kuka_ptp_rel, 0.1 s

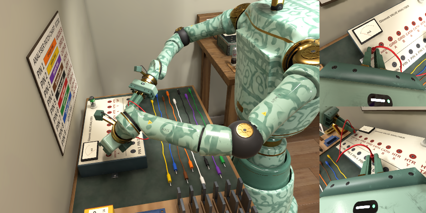R joints 70 40 -83 100 34 -26 50, 595 -49 97, 65 65 -40, 71 -70 0, 10. L joints 76 33 -67 68 99 -66 1, 680 173 98, 43 -44 -78, -71 -71 1, 10. Torso joints 326. Base. Camera 576 848 699, -9 -82 -56, -99 15 -6

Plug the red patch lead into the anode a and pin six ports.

R: PTP_REL {A1 -0.35, A2 -0.06, A3 0.09, A4 -0.21, A5 -0.32, A6 0.22, A7 -0.08}
R: GRIP(0.0)
L: PTP_REL {A1 -0.21, A2 -0.07, A3 0.01, A4 -0.14, A5 -0.13, A6 0.23, A7 -0.21}
L: GRIP(0.0)
